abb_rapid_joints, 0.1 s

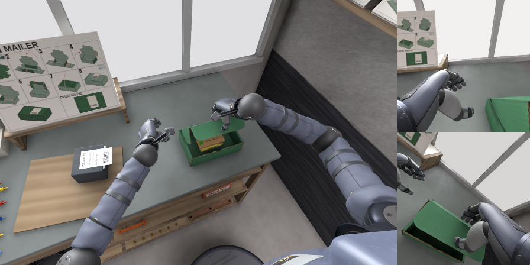R joints 64 34 -54 109 38 -98 58, 578 -145 206, 4 0 -100, 100 -8 4, 46, tips 16 16 124, 21 78 126, 4 78 125, -12 78 122, -27 80 109. L joints 58 32 -66 90 28 -43 84, 680 50 127, 26 -56 -78, -96 -17 -21, 56, tips 15 -11 124, 21 -82 125, 4 -82 125, -12 -82 121, -27 -85 109. Torso joints 641. Base. Camera 192 187 810, 50 -32 -81, -45 -89 7
T_ROB_R: MoveAbsJ [63.7,34.3,-53.7,109.4,38.4,-97.8,58.4], vmax, fine, tool0;
T_ROB_R: g_MoveTo 46.5;
T_ROB_R: Set_thumb [16.0,16.3,123.6];
T_ROB_R: Set_index [21.5,77.6,125.7];
T_ROB_R: Set_middle [4.2,77.9,125.1];
T_ROB_R: Set_ring [-12.2,78.0,121.6];
T_ROB_R: Set_little [-27.2,80.2,109.1];
T_ROB_L: MoveAbsJ [57.6,31.9,-66.2,89.7,27.7,-43.2,84.1], vmax, fine, tool0;
T_ROB_L: g_MoveTo 55.5;
T_ROB_L: Set_thumb [14.6,-11.5,124.2];
T_ROB_L: Set_index [21.1,-81.9,125.1];
T_ROB_L: Set_middle [3.9,-82.1,125.2];
T_ROB_L: Set_ring [-12.3,-82.4,121.3];
T_ROB_L: Set_little [-27.3,-84.8,109.5];
Set_torso [641.4];
Set_base [0.0,0.0,0.0];

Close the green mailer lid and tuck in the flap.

T_ROB_R: MoveAbsJ [63.6,34.4,-53.7,109.4,38.4,-97.6,58.4], vmax, fine, tool0;
T_ROB_R: g_MoveTo 46.3;
T_ROB_R: Set_thumb [14.6,16.9,123.5];
T_ROB_R: Set_index [21.5,77.8,125.7];
T_ROB_R: Set_middle [4.3,78.0,125.1];
T_ROB_R: Set_ring [-12.2,78.2,121.6];
T_ROB_R: Set_little [-27.2,80.3,109.1];
T_ROB_L: MoveAbsJ [64.2,32.0,-74.9,83.4,41.8,-31.9,63.9], vmax, fine, tool0;
T_ROB_L: g_MoveTo 63.9;
T_ROB_L: Set_thumb [14.6,-5.2,124.2];
T_ROB_L: Set_index [21.1,-88.3,125.1];
T_ROB_L: Set_middle [3.9,-88.5,125.2];
T_ROB_L: Set_ring [-12.3,-88.8,121.3];
T_ROB_L: Set_little [-27.3,-90.6,108.5];
Set_base [0.1,0.0,0.0];
